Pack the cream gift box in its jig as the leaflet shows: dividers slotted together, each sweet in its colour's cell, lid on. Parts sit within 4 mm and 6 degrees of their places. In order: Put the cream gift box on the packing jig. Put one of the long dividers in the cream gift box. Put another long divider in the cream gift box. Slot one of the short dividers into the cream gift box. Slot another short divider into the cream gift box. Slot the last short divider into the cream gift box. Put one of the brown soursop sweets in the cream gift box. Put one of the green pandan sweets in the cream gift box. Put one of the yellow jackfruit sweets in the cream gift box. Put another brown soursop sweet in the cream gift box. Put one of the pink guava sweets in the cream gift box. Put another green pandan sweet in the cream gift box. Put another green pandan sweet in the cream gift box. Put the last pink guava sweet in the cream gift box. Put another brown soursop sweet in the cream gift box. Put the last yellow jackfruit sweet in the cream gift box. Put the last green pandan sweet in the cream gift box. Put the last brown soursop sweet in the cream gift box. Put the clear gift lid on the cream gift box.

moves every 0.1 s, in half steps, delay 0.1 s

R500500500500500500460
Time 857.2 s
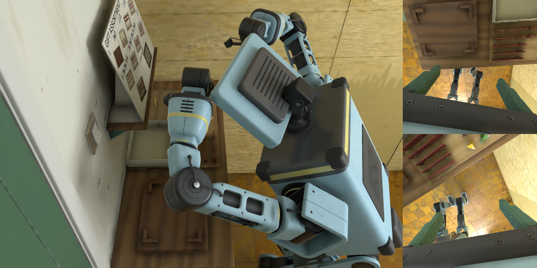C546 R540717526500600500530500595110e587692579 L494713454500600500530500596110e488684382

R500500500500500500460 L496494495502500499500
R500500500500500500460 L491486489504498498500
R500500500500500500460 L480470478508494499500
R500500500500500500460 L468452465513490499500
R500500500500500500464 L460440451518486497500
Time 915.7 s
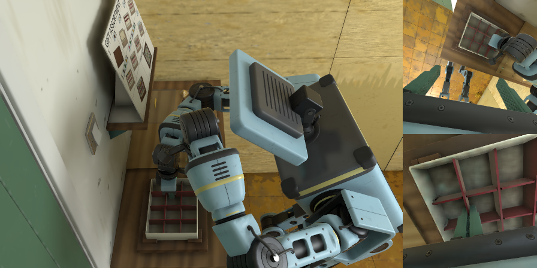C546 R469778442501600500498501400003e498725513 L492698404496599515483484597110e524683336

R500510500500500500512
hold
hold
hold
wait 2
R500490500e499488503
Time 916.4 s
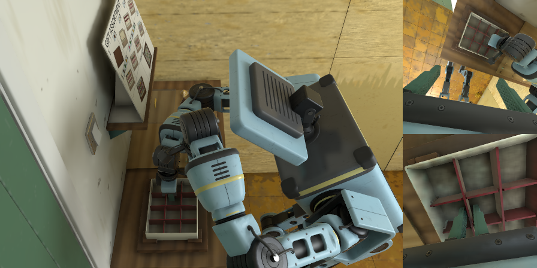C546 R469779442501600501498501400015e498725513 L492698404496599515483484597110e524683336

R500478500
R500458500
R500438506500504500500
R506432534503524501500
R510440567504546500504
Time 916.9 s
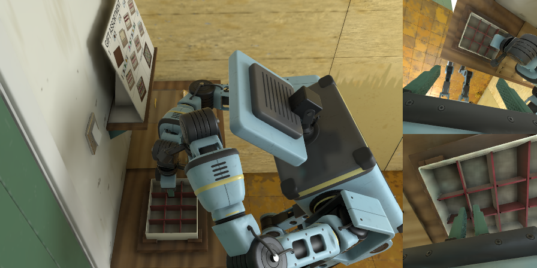C546 R469768444501600501495501400015e498719515 L492698404496599515483484597110e524683336

R515466598504560498500e524478583
R516492617503566497500e532494597
R516506623503572497500e539504601
R516510623505576496504e547506597
R516506623505578496500e553504591
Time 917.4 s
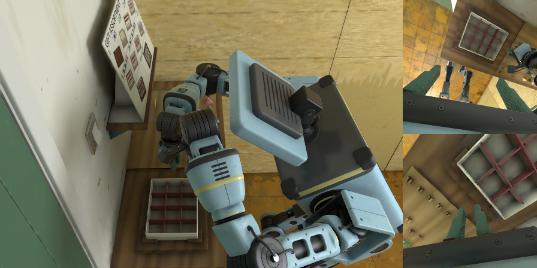C546 R473763472503600503439504420023e508717541 L492698404496599515483484597110e524683336

R516508623504580494500e561504590
R514508622504584494500
R513506620504584494505
R512506618501584493500
R509506620500586494500
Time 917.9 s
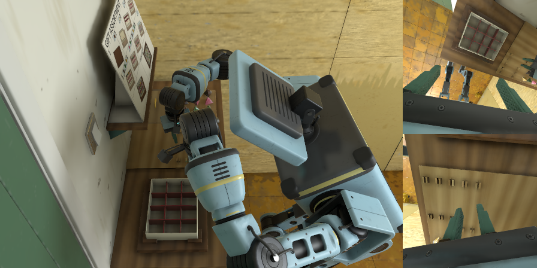C546 R477765505510600501402510485028e525719562 L492698404496599515483484597110e524683336

R507508621500586494500e570500553
R507508621500584494504e569498547
R504506620498582494500e564500539
R501506618498582494500
R498506620496578495500
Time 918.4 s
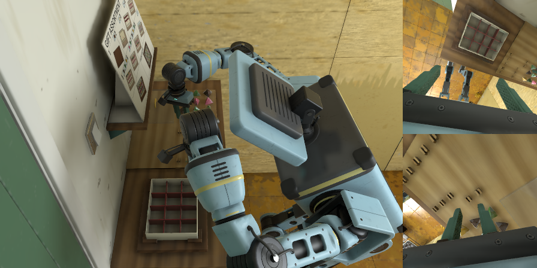C546 R479766537512599490421516560032e543719574 L493698404496599515483484597110e524683336

R498508620496576495504
R495506619497572497500
R494508617497566499500
R495516608497558499500
R495526593497548499500
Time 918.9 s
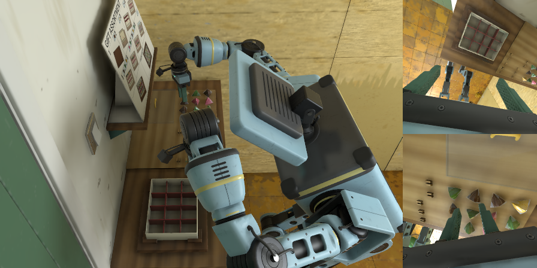C546 R478769570505598480477520595036e552721578 L493698404496599515483484597110e524683336

R497530555498530501500
R498532520500512500500
R498520501
hold
hold
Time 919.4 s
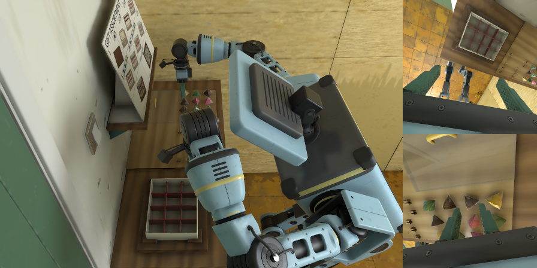C546 R478775580502598478495522598036e552722578 L492698404496599515483484597110e524683336

R500500500
hold
R500506500
R502516499
R502528499500502500500
R501536502
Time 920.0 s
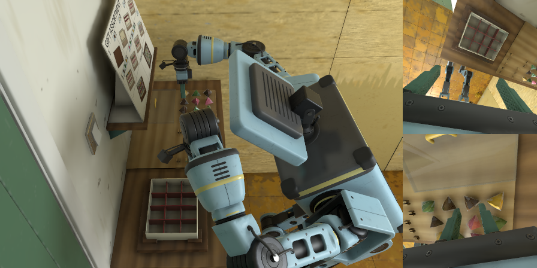C546 R478777580502598479495521598036e552723578 L492698404496599515483484597110e524683336

R500532500
R500520500
R500510500
hold
hold
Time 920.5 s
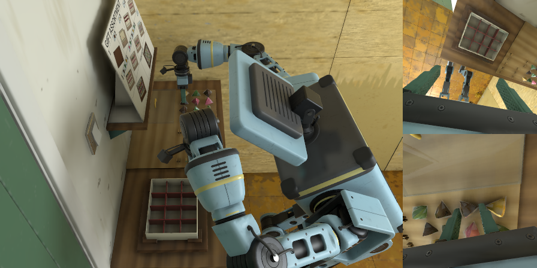C546 R478783580502598479496521598036e552724578 L493698404496599515483484597110e524683336

hold
hold
R500502500e504494500
R500506500e500494500
R500506500
R500506500
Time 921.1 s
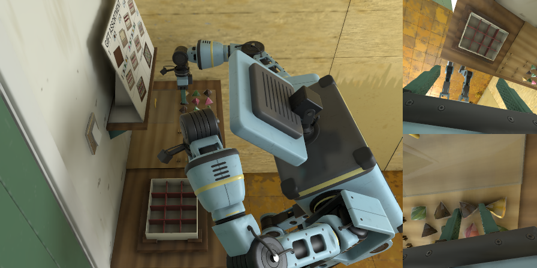C546 R478784580502598479496521598036e552723578 L492698404496599515483484597110e524683336

R500506500
R500500500
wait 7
R500502500500500500490
hold
hold
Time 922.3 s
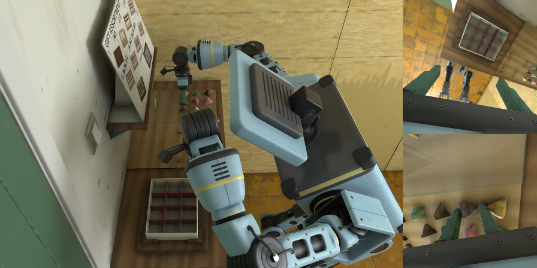C546 R478784580502598479496521598031e552723578 L493698404496599515483484597110e524683336

hold
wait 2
R500488500
R500470500
R500442500
R502422495500502500500
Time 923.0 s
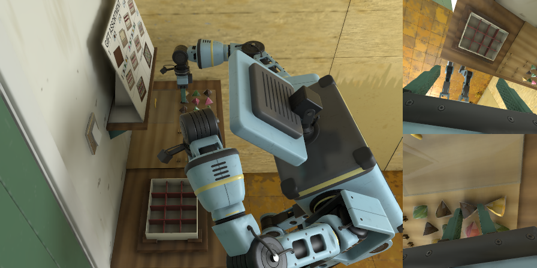C546 R478780580502598479496521598030e553722578 L492698404496599515483484597110e524683336

R501418465502510499500
R500430431503520501500
R499458399504526500500
R500486381502528499500
R501500372501530497500
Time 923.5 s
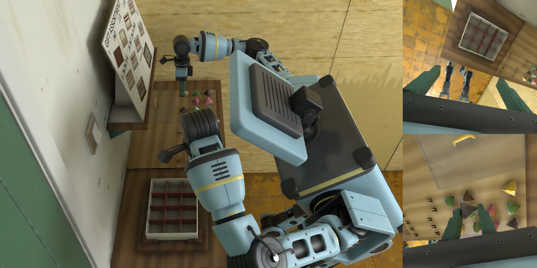C546 R478763563498598482511518598030e555720579 L493698404496599515483484597110e524683336

R499500373502532499500e475496493
R498500371504534498500e464494487
R496498370504534498500e451492481
R494500370504536498500
R493500373503538497500
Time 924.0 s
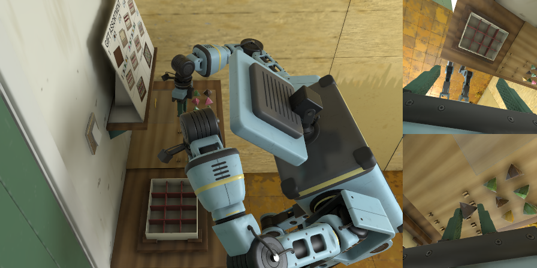C546 R477763528494599487541514590030e543718575 L493698404496599515483484597110e524683336

R491498374503538497500
R489498375503538497500e416488444
R487498374503538497500
R485498374503538497500
R484500372503540497500
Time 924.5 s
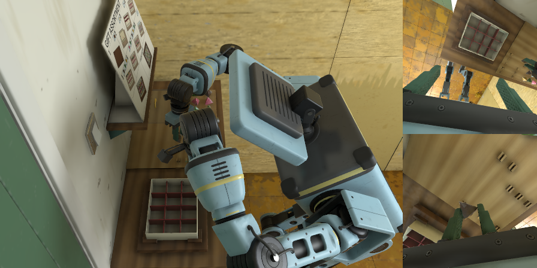C546 R474763494493600493570510571030e520716557 L493698404496599515483484597110e524683336

R482500373503540497500e423486402
R480500374503538497500
R477498375501536497500
R475498376501536497500
R475498376501536497500e458488372
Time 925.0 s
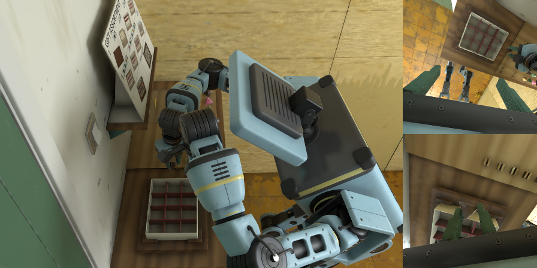C546 R469763460495600498590505542030e502714527 L492698404496599515483484597110e524683336

R474498374501534497500
R472498375501532497500
R472500375500530496500
R468500377499530498500
R473508392499526498500
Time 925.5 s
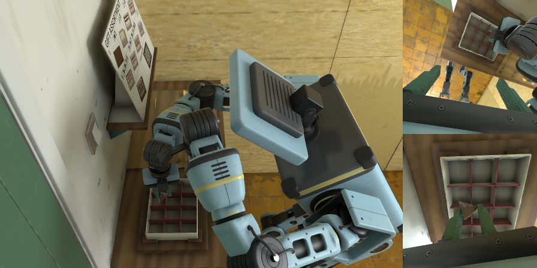C546 R462762426500600501599500513030e498713489 L492698404496599515483484597110e524683336

R475518409499520498500
R482528440500514500500
R491534473
R495526498
R497512503498500501500
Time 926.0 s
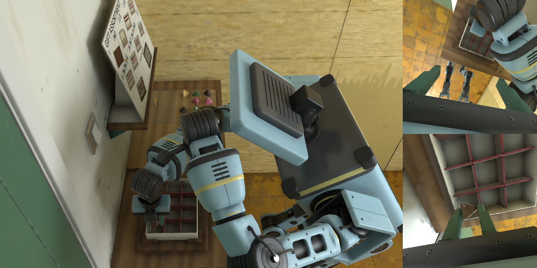C546 R458769409501600502600499499030e503717470 L493698404496599515483484597110e524683336

hold
R500500500
hold
hold
R498502501
R498504501
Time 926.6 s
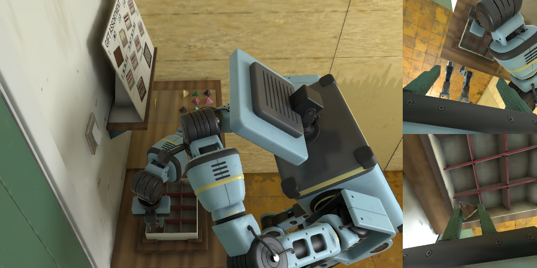C546 R457769409501600501600499499030e502717470 L493698404496599515483484597110e524683336

R500508500
R497508499
R496508500
R496510500
R497512499
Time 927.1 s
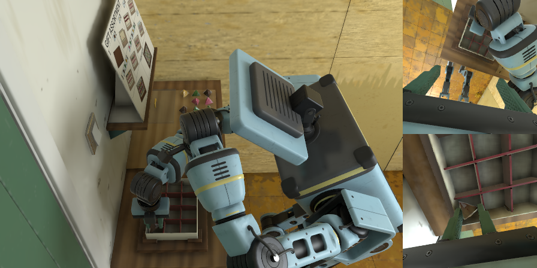C546 R457772409501600501600499499030e503718470 L493698404496599515483484597110e524683336

R498512501
R500512500e498498505
R500512500
R500512500
R500510500
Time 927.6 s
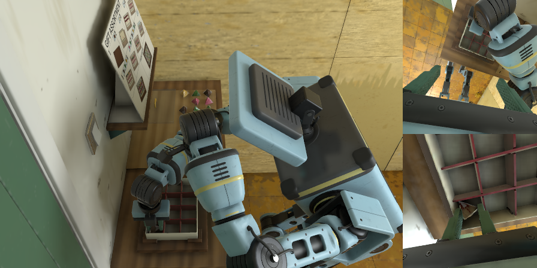C546 R457775409501600501600499499030e502719470 L492698404496599515483484597110e524683336

R500512500
R502512499
R502512499500500500510
hold
R500500500500500500494
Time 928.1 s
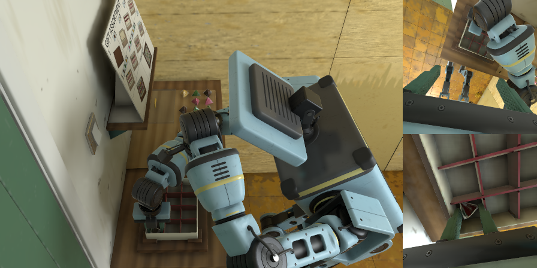C546 R457777409501600501600499499034e502720470 L493698404496599515483484597110e524683336

R501496502
R503490501500500500492
R504490500
R506496500
R504500500
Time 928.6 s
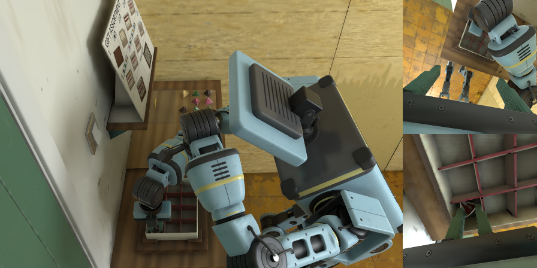C546 R458776409500600501600500499022e502720471 L493698404496599515483484597110e524683336

hold
hold
R500490500
R502478499
R502458499
R502442506
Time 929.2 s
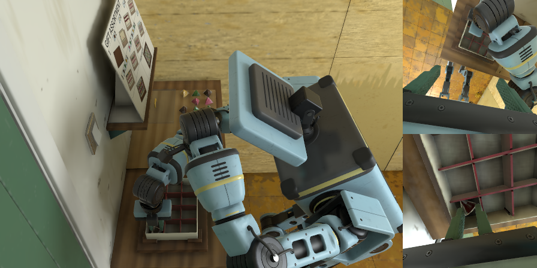C546 R458773409501600501600499499022e502717472 L492698404496599515483484597110e524683336

R512434534501494497500
R525440565500486496503
R533464595500482496500e479480621
R539492609500482496500e485490632
R540508618500482496500
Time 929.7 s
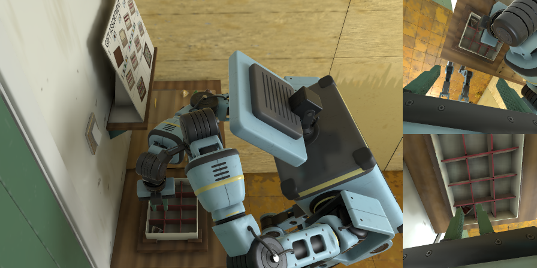C546 R464759424502600501600498509025e498711495 L492698404496599515483484597110e524683336

R541512619501480493500
R542514621503478492500
R540510622501476493503e523510618
R538510623501476493500e532506614
R537510625501476493500e541506611
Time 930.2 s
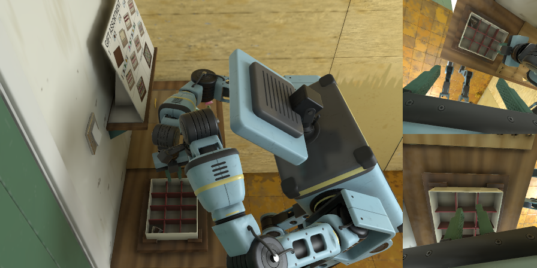C546 R474762456506600502596493529028e502714528 L492698404496599515483484597110e524684336

R533508623501476493500
R532512625503476492503
R529510627504476494500
R526510626504476494500
R523510625504476494500
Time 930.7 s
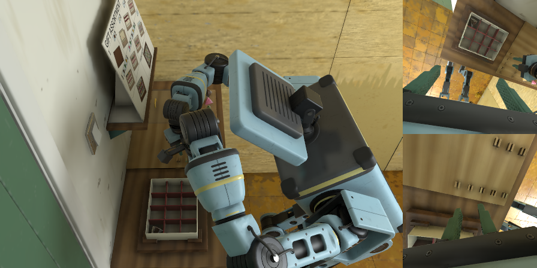C546 R483764490510599506586488549031e517717554 L492698404496599515483484597110e524683336

R520510626504476494500e573500572
R518510627504476494500
R515508626505476496504
R513510626505478496500
R511510625505478496505
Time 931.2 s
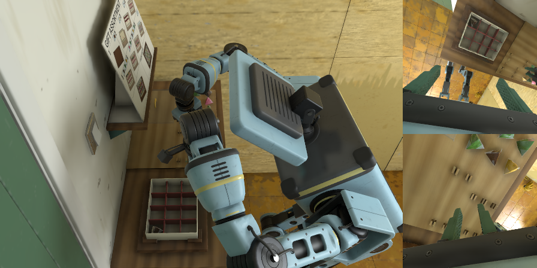C546 R488766524513598512573482566035e538718571 L493698404496599515483484597110e524683336

R509508626503480497500
R508510624503482497500
R507516616506482498500
R505524602504484498500
R502532562502490499500
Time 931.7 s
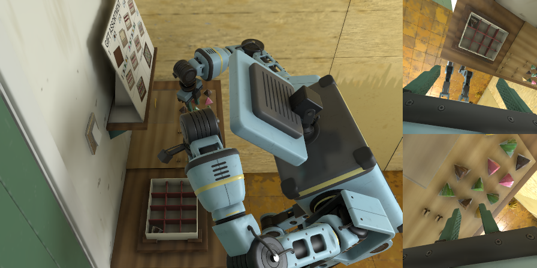C546 R490770557514598517559478578036e554720579 L493698404496599515483484597110e524683336

R499534524
R500522504
hold
R499500498
hold
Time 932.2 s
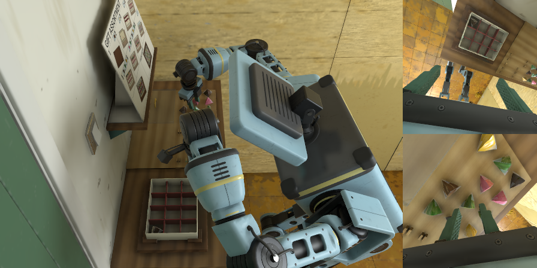C546 R491775562513597518557478579036e555721579 L492698404496599515483484597110e524683336

hold
hold
R500510500
R501522502500502500500
R501534502
R500538500
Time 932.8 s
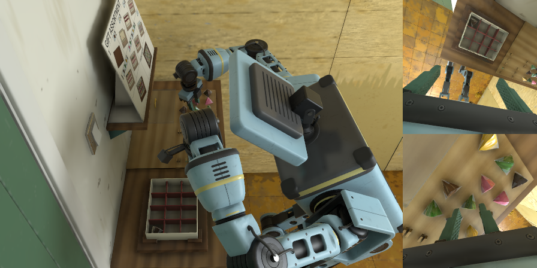C546 R491778562513597518558478579036e555722579 L493698404496599515483484597110e524683336

R500532500
R500520500
R500510500
hold
R500502500500500500490
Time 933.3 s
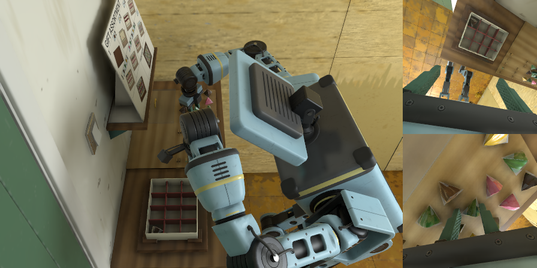C546 R491784562513597518558478579036e555723579 L493698404496599515483484597110e524683336

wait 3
R500502500500500500495
hold
hold
R500488500
R500472500e501488502
R500442500
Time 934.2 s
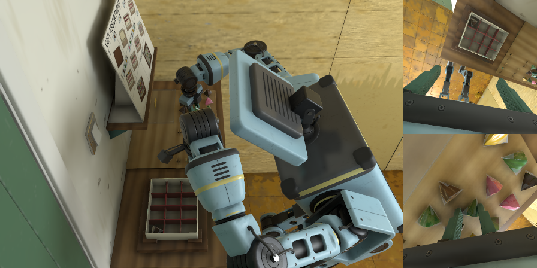C546 R491783562513597518558478579030e555722579 L492698404496599515483484597110e524683336

R500420496500498500500
R495418467500482500500
R487430432498466501500
R483458401496458502500
R480484383496452502500e443486478
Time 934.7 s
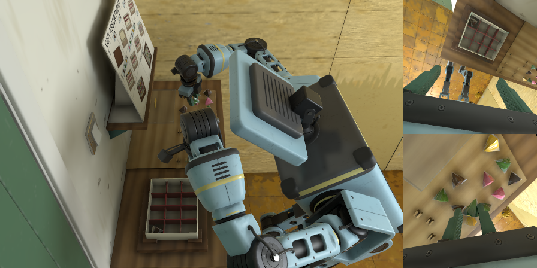C546 R489764553509598519544479587030e550719577 L493698404496599515483484597110e524683336

R478498375496448500500
R477498375494448500500
R476500374492446501500
R476500374492442501500
R474500374494440500500e424496441
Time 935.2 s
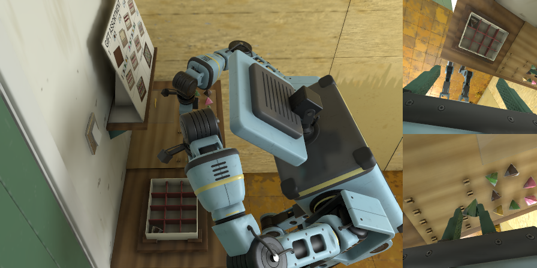C546 R483763519500599516497484599030e530717566 L492698404496599515483484597110e524683336

R472498375493440499500e425490434
R472498375495440498500
R471498373493440499500
R470500376494440496500
R468500377494440496500e440498408
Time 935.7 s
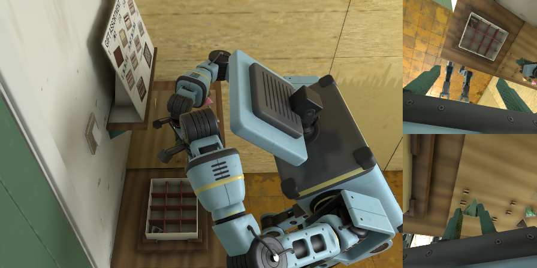C546 R475763485495600508444490582030e511716545 L492698404496599515483484597110e524683336

R468498377495442498500e446496401
R467496377495444498500e453498398
R467498377496444495500e461494391
R465500378498446494500
R463498379497448497500
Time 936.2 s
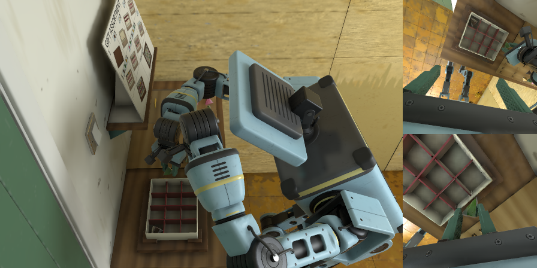C546 R466762451497600502409497541030e499715516 L493698404496599515483484597110e524683336

R464504383497452497500
R466510393499458498500
R471522410499466498500
R482532445500478500500
R491534482
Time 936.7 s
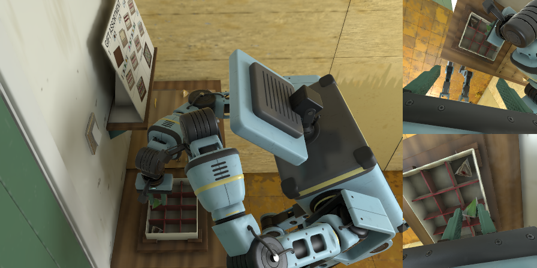C546 R458765423501600500400501503030e498717487 L493698404496599515483484597110e524683336

R496522502
hold
R498500501500500500500
hold
R500500500
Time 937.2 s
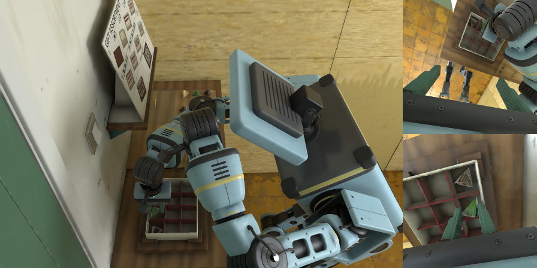C546 R457769422500600500400500501030e498719486 L493698404496599515483484597110e524683336

hold
R500504500
R498510501
R496512502498500501500
R496510500
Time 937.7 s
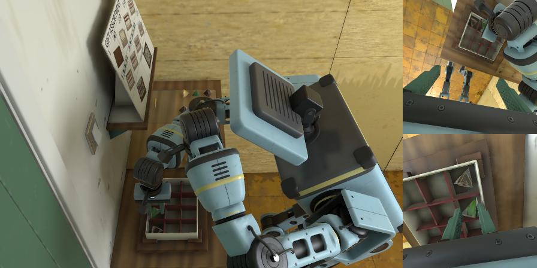C546 R457771422500600500400500501030e498720487 L492698404496599515483484597110e524683336

R497510499
R497512499
R498512501e498498501
R498512501
R500512500
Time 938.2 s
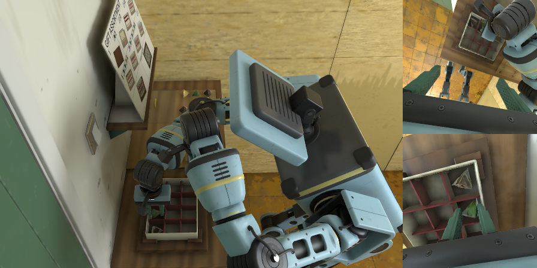C546 R457774422500600500400500501030e498720487 L493698404496599515483484597110e524683336

R500514500
R500514500
R500512500
R500512500
R500510500500500500510
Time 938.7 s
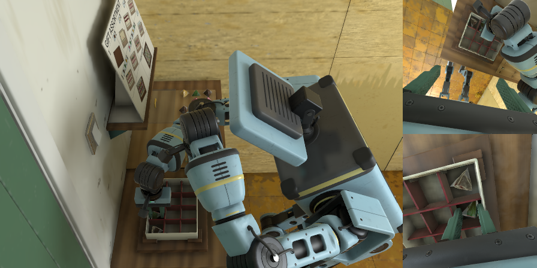C546 R457777422500600500400500501030e498722487 L492698404496599515483484597110e524683336

hold
R500500500500500500494
R500500500
hold
hold
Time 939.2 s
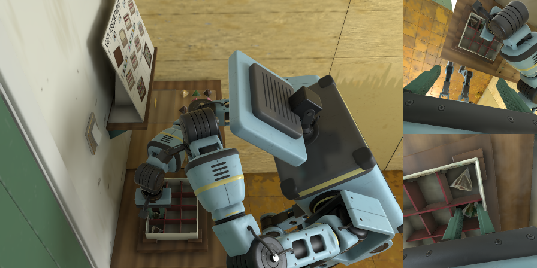C546 R457777422500600500400500501028e498723487 L492698404496599515483484597110e524683336

hold
hold
hold
R500500500500500500506
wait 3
R500498500500500500495
R500494500
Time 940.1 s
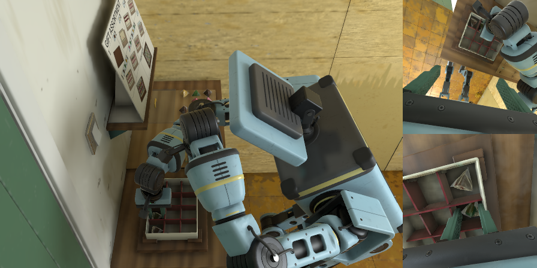C546 R457777422500600500400500501033e498723487 L492698404496599515483484597110e524683336

R502490499500500500490
R504492500
R507496501
hold
hold
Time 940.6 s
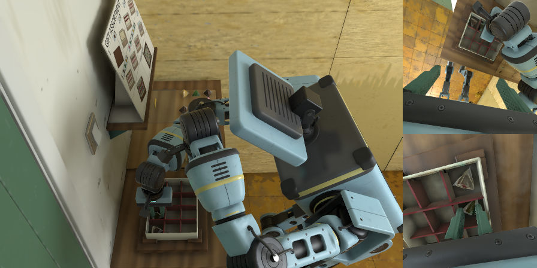C546 R458776422500600500400500501023e498722488 L492698404496599515483484597110e524683336

hold
R500492500
R500478500
R502456499
R504442505
R515436535501498502500
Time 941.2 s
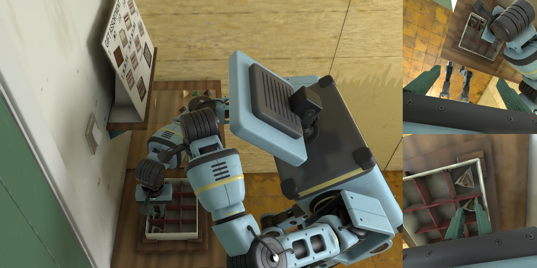C546 R458769422500600500400500501023e498718488 L492698404496599515483484597110e524683336

R525442572502496504503
R536468602500494504500e500484621
R544496616500494504504e511496636
R549510623500494504500e522506636
R549512625500492504500e534512635
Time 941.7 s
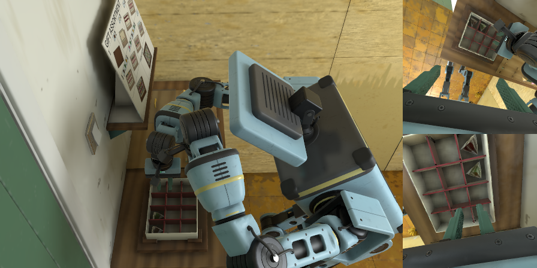C546 R467760445496600499400496497027e499715519 L492698404496599515483484597110e524683336

R549514625500492504500e545516631
R547512623500492504503e558510625
R548512625502492504500
R549512623502492504500
R549514623500492504500
